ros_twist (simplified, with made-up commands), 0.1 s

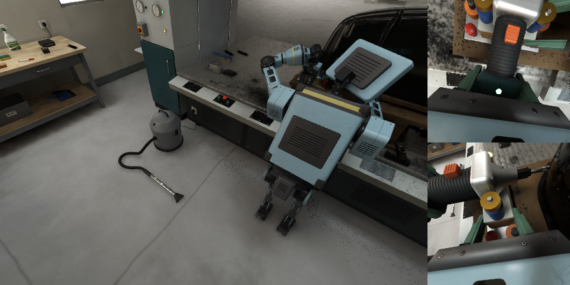R 632 185 309, -1 78 -63, 100 2 0, 56. L 519 246 342, 31 -1 -95, -4 -100 -1, 70. Base. Camera -1038 -113 1046, 56 45 -70, 64 -77 1

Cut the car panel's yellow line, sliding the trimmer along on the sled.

right_twist: {linear: {x: 0.003, y: 0.008, z: 0.000}, angular: {x: 0.00, y: 0.00, z: 0.00}}
right_gripper: {position: 0.016}
left_twist: {linear: {x: 0.030, y: -0.065, z: 0.000}, angular: {x: 0.02, y: 0.00, z: 0.60}}
left_gripper: {position: 0.060}
cmd_vel: {linear: {x: 0.000, y: 0.000}, angular: {z: 0.00}}
